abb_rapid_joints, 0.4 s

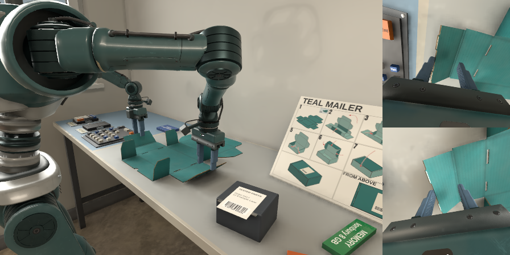R joints 90 45 -119 97 88 -59 -127, 455 -228 61, 0 5 -100, 2 100 5, 52. L joints 88 45 -117 96 87 -60 51, 461 231 62, 1 -5 -100, -1 -100 5, 51. Torso joints 472. Base. Camera -92 -775 422, 63 72 -29, 75 -66 -2
T_ROB_R: MoveAbsJ [89.7,44.6,-119.3,96.6,87.9,-58.6,-126.9], vmax, fine, tool0;
T_ROB_R: g_MoveTo 51.8;
T_ROB_L: MoveAbsJ [88.0,45.3,-116.6,95.5,86.9,-59.7,50.6], vmax, fine, tool0;
T_ROB_L: g_MoveTo 51.5;
Set_torso [472.3];
Set_base [0.0,0.0,0.0];

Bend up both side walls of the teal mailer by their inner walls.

T_ROB_R: MoveAbsJ [85.3,47.1,-118.9,93.5,88.2,-53.9,-132.6], vmax, fine, tool0;
T_ROB_R: g_MoveTo 49.4;
T_ROB_L: MoveAbsJ [83.5,47.5,-116.1,92.1,87.6,-54.9,44.9], vmax, fine, tool0;
T_ROB_L: g_MoveTo 49.8;
Set_base [-0.1,0.0,0.0];
